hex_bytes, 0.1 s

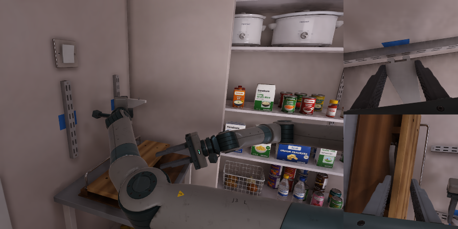R -31 378 685, -93 35 7, -34 -93 12, 40. L -215 211 887, -17 0 99, 0 -100 0, 58. Base. Camera 1238, 1 27 96, 100 -3 0

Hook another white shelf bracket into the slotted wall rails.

800800800800800800B0E8168068097F780D8099FE800800800
